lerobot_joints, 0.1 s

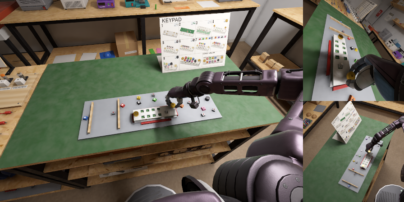R joints 100 80 -127 117 77 -29 4, 419 -274 56, 0 0 -100, 81 59 0, 18, tips 13 24 105, 20 55 105, 5 54 106, -8 36 47, -18 35 43. Torso joints 719. Base. Head -24 52. Camera 119 -34 554, 57 -25 -78, -40 -92 0
{"j1.pos": 100.4, "j2.pos": 80.5, "j3.pos": -126.6, "j4.pos": 116.8, "j5.pos": 76.7, "j6.pos": -29.0, "j7.pos": 3.9, "grip.pos": 23, "thumb_x.pos": 12.7, "thumb_y.pos": 23.8, "thumb_z.pos": 104.7, "index_x.pos": 19.6, "index_y.pos": 54.9, "index_z.pos": 104.9, "middle_x.pos": 4.7, "middle_y.pos": 54.4, "middle_z.pos": 105.6, "ring_x.pos": -8.2, "ring_y.pos": 35.7, "ring_z.pos": 47.4, "little_x.pos": -18.4, "little_y.pos": 35.0, "little_z.pos": 42.9, "t1.pos": 719.2, "forward.pos": 0.0, "left.pos": 0.0, "turn_left.pos": 0.0, "pan.pos": -23.6, "tilt.pos": 51.6}

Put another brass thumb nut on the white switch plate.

{"j1.pos": 99.4, "j2.pos": 80.0, "j3.pos": -126.9, "j4.pos": 116.3, "j5.pos": 75.6, "j6.pos": -27.8, "j7.pos": 4.6, "grip.pos": 4, "thumb_x.pos": 12.9, "thumb_y.pos": 31.6, "thumb_z.pos": 102.9, "index_x.pos": 19.4, "index_y.pos": 51.8, "index_z.pos": 104.1, "middle_x.pos": 4.6, "middle_y.pos": 48.8, "middle_z.pos": 103.6, "ring_x.pos": -8.3, "ring_y.pos": 35.4, "ring_z.pos": 47.7, "little_x.pos": -18.0, "little_y.pos": 34.5, "little_z.pos": 43.2, "t1.pos": 719.2, "forward.pos": 0.2, "left.pos": 0.0, "turn_left.pos": 0.0, "pan.pos": -23.5, "tilt.pos": 51.6}
